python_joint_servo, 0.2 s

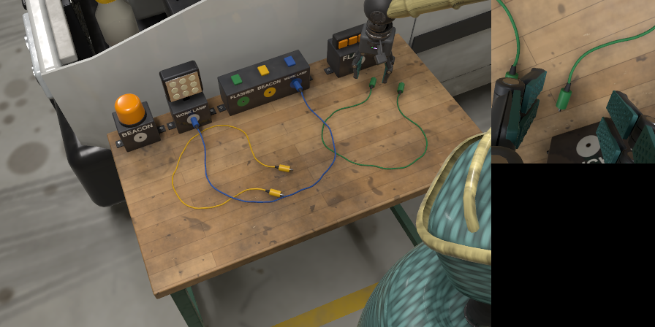R joints 148 51 16 109 113 60 -95, 680 -456 89, 4 -5 -100, 81 58 1, 64. Torso joints 582. Base. Camera 13 358 1148, 50 -28 -82, -60 -80 -9
arm.servo_j([2.590, 0.883, 0.271, 1.901, 1.979, 1.047, -1.667])
arm.gripper.move(0.064)
torso.move(0.582)
base.move(0.000, 0.000, 0.000)

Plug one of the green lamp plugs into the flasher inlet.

arm.servo_j([2.567, 0.887, 0.266, 1.877, 1.987, 1.052, -1.668])
